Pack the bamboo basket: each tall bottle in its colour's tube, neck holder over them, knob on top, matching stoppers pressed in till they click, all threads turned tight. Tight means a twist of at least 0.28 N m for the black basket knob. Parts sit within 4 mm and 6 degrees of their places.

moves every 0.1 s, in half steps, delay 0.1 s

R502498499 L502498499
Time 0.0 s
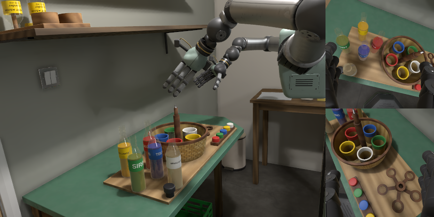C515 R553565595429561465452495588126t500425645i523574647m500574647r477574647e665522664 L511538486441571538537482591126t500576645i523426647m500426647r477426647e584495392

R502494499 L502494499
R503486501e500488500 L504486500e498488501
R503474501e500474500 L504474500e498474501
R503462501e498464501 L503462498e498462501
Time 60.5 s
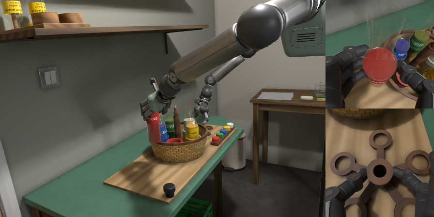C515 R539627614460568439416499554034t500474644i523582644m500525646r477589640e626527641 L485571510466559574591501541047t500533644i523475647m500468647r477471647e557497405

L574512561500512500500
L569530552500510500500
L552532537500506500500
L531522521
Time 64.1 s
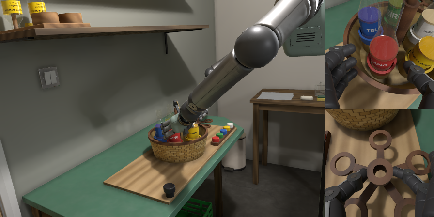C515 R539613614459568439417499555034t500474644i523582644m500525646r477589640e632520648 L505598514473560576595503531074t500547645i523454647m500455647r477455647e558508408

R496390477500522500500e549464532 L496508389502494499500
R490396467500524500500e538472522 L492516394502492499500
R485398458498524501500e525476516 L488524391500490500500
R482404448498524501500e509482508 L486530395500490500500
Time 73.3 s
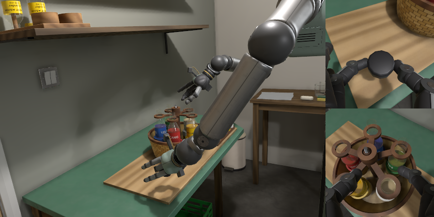C515 R524574559427567487482500598057t500462645i523603629m500537647r477599633e635556613 L492612468468559574592501539034t500529644i523422645m500476646r477416643e563507404

R585528564498484504500r500503497e601484564 L490422579500520500500
R584542562498482504500 L491422581500522500500
R582550559498480504500 L495422579500524500500
R582556554498478504500 L499422582500524500500
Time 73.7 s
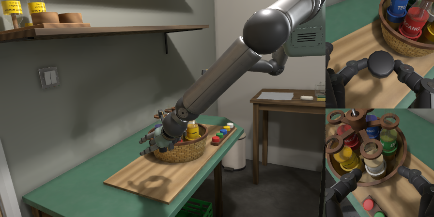C515 R542581572427565477469500595057t500462645i523603629m500537647r477602629e659554625 L491595486479559578597501525034t500529644i523422645m500476646r477416643e560501404

R579560549496476505500 L501422582500524500500
R576564548497478506500 L506426582500526500500
R575566549499480505500 L509426583500526500500
R575570549498482504500 L515428586500524500500
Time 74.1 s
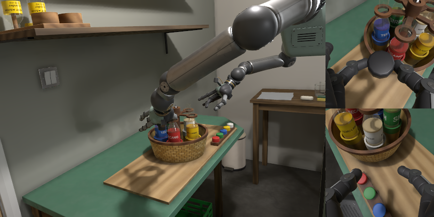C515 R559594583430562463454500589057t500462645i523603629m500537647r477602629e679544634 L491579503494559581600501506034t500529644i523422645m500476646r477416643e555498408

R571568547498484504500 L520436587500522500500
R571570547498486504500 L528446592500522500500e460494544
R571572547498488504500 L537456596500520500500e460494546
R564564544498490501500 L541470594500516500500
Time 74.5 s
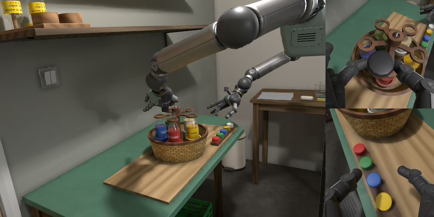C515 R575610593434559455443500582057t500462645i523603629m500537647r477602629e690537638 L496566523508559580599501489034t500529644i523422645m500476646r477416643e547497415

R552554535500494500500 L545482590500514500500
R536538523500496500500 L543490579502512499500
R519518510 L537500564502508499500
R505502501 L527504542500504500500
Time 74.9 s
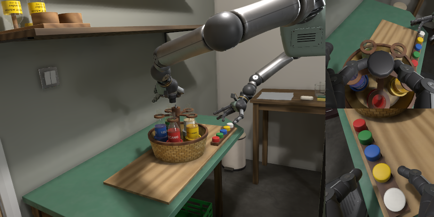C515 R584620600435559451440500580057t500462645i523603629m500537647r477602629e694534639 L505563542516559579598501480034t500529644i523422645m500476646r477416643e540498425

L514502520
hold
hold
hold
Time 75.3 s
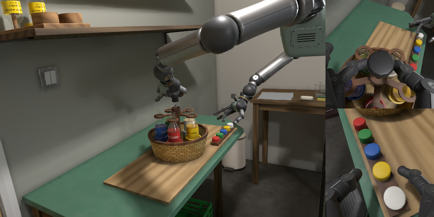C515 R585620600436559451440500580057t500462645i523603629m500537647r477602629e694534639 L508564546517559579598501479034t500529644i523422645m500476646r477416643e539500428

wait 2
R499500498
hold
L503498498
hold
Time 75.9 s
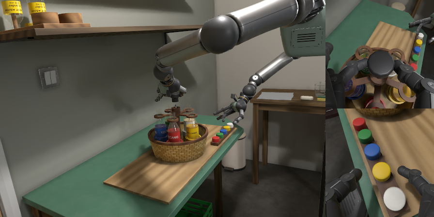C515 R584620600436559451440500580057t500462645i523603629m500537647r477602629e693534639 L507564546517559579598501479034t500529644i523422645m500476646r477416643e539500428

hold
L502508499
L502516496
L502520496
